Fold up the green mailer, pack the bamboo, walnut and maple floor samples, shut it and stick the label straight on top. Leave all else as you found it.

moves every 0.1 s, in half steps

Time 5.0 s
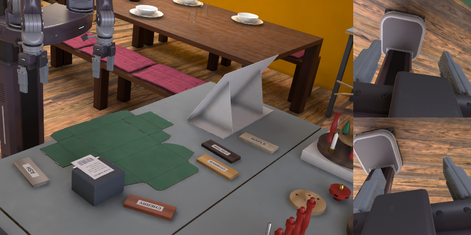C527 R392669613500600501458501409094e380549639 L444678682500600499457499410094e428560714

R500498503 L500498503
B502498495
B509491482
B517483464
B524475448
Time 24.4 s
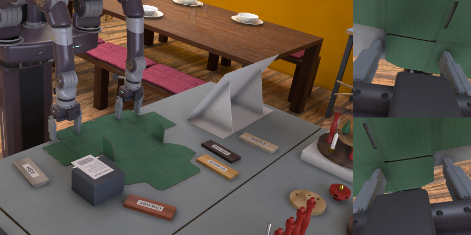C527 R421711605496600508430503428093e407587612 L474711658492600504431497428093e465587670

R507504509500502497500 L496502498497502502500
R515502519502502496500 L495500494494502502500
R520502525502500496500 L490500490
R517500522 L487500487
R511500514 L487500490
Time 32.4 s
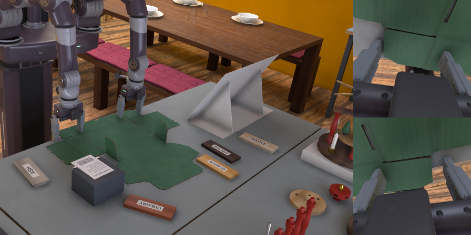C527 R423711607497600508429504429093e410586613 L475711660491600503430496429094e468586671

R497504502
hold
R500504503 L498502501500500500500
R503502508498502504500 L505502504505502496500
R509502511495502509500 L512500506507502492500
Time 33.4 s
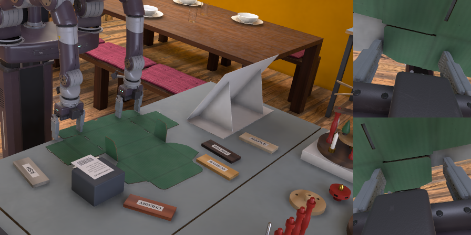C527 R423711606494600505431499428094e411586613 L474711661495600506432501427093e465586669

R468504485500492503500 L453502498503494500500
R472504486498492504500 L459502499503494500500
R476504488498494504500 L464502500503496500500
R482504493498496504500 L477502500503498500500
R489504496500498503500 L483502501
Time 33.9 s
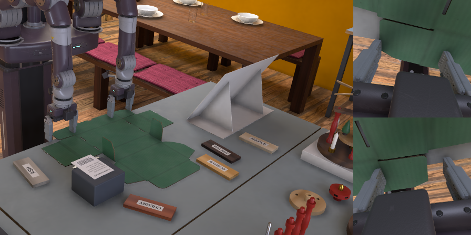C527 R417711603494600505435500424094e408586610 L465711660494600506436501423094e460585667

R494498499503500498500 L483496508495500504500
R500492500507500492500e492492483 L481490515489502509500
R503488500505500491500e495488484 L487488515488502507500
Re498492491
L496496505
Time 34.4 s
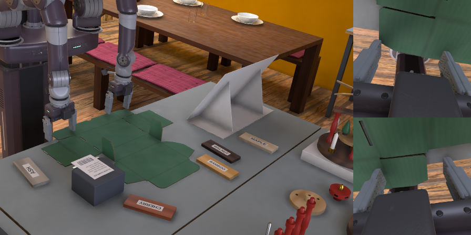C527 R418710603499600509435507424094e406584607 L462709662490600499435493424094e460583672

hold
hold
hold
R510500510500504500500 L509498508497502502500
R521504514498506501500 L518498514495506504500
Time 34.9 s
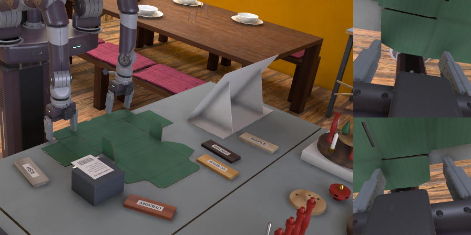C527 R419710603499600509434506425094e407584608 L464709663489599499435492425094e460583673

R521508514 L514506512495504504500
R513508510498502501500 L504516505495502504500
R509506508 L495514496
R509504511498500501500 L488504491
R510502513 L487498490
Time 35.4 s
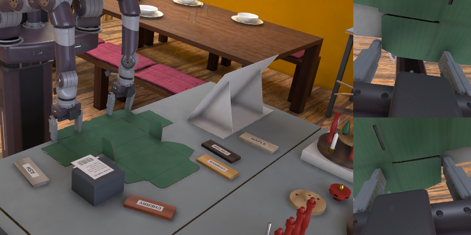C527 R422711606497600507432503426094e411586611 L464711662487599496433489426094e461586676

R510500513 L491498492
R507500509498500501500 L494498495503500498500
R507498509496500505500 L492494493506500495500
R507496509496500505500 L493490491505500496500
R507492509495500504500 L494486489502502499500
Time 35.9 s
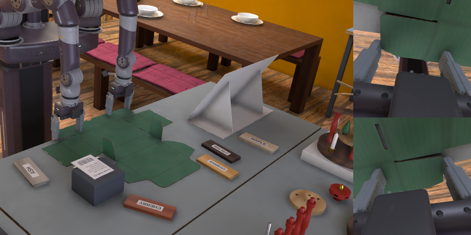C527 R422711606493600502433497426094e413585613 L463711663492600502434496425094e461585671

R509486511502502499500 L493480488495502504500
R510480513509502493500 L495476486492502506500
R507486512 L495482486492502506500
R507496509505502494500
L496498488
